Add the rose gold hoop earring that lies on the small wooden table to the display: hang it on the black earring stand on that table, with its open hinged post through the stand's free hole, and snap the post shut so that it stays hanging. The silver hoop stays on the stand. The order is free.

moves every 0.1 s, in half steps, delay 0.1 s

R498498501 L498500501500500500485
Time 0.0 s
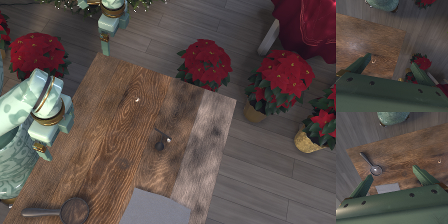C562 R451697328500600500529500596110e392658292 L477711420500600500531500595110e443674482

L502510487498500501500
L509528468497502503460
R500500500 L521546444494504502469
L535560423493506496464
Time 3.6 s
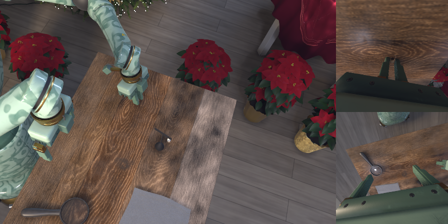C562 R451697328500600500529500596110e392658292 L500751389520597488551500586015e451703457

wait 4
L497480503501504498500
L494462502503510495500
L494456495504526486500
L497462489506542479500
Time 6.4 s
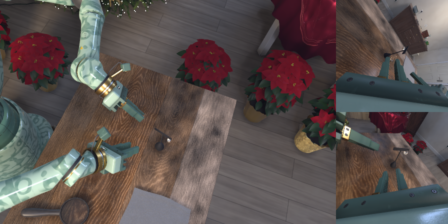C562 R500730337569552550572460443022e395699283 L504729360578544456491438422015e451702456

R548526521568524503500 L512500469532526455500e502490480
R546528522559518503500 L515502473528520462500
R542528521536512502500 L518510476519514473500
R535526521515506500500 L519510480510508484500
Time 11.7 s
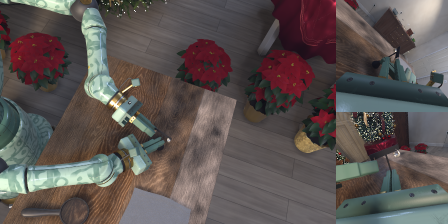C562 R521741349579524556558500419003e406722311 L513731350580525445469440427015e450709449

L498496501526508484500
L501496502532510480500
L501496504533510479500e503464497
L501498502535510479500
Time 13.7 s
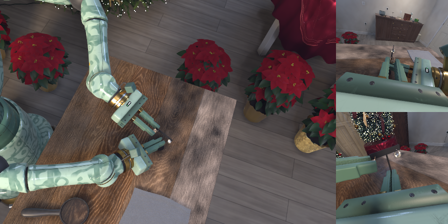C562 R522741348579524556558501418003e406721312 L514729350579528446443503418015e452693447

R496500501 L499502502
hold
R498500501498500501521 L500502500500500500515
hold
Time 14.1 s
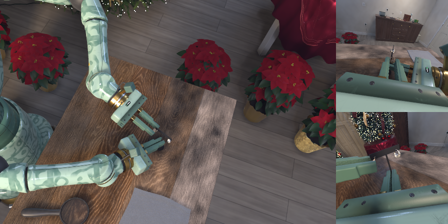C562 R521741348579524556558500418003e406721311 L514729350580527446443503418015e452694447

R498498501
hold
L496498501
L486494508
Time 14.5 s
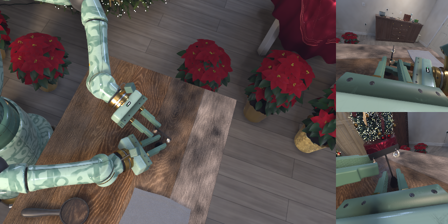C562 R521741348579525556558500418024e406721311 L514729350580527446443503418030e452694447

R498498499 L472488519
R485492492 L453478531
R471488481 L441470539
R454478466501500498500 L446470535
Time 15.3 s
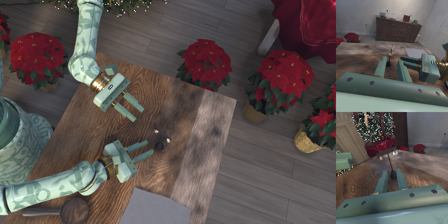C562 R510736340579524556558500418024e396719292 L500722359580527446443503418030e451689460

hold
hold
hold
hold
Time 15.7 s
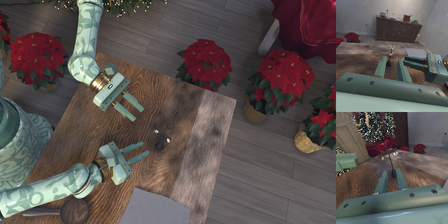C562 R507734339579524556558500419024e394718288 L500722360580527446443503418030e451689460

hold
hold
hold
hold
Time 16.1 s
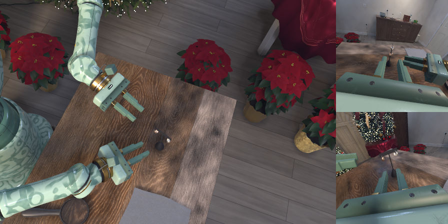C562 R507734339579524556558500419024e394718289 L500722359580527446443503418030e451689460

hold
hold
hold
hold
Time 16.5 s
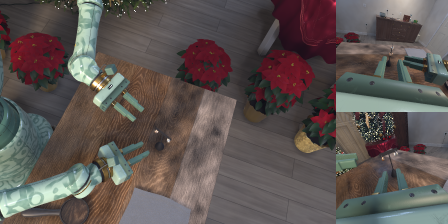C562 R507734339579524556558500419024e394718289 L500722359580527446443503418030e451689460

hold
hold
hold
hold
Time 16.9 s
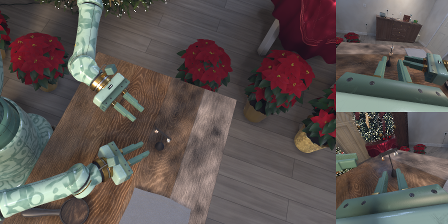C562 R507734339579524556558500419024e394718289 L500722359580527446443503418030e451689460

done
